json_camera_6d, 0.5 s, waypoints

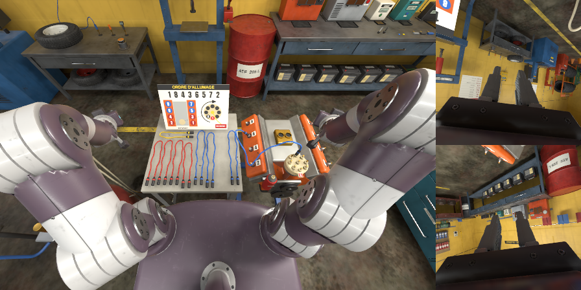R 425 -108 634, 46 -34 82, -85 -45 29, 29. L -426 -111 634, -46 -36 81, -85 45 -28, 29. Base. Head 0 57. Camera 1750, 0 -54 -84
{"right": {"position": [0.425, -0.108, 0.634], "rotation": [-0.272, 0.829, 0.489, -0.846, -0.448, 0.288], "gripper": 0.029}, "left": {"position": [-0.426, -0.111, 0.634], "rotation": [0.265, 0.820, 0.507, -0.848, 0.449, -0.283], "gripper": 0.029}, "base": [0.000, 0.000, 0.000], "head": [0.001, 0.999]}

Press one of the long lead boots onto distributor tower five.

{"right": {"position": [0.432, -0.106, 0.635], "rotation": [-0.272, 0.829, 0.489, -0.846, -0.448, 0.289], "gripper": 0.029}, "left": {"position": [-0.419, -0.111, 0.631], "rotation": [0.261, 0.824, 0.502, -0.848, 0.445, -0.290], "gripper": 0.029}, "base": [0.005, 0.025, -0.002], "head": [0.001, 0.999]}
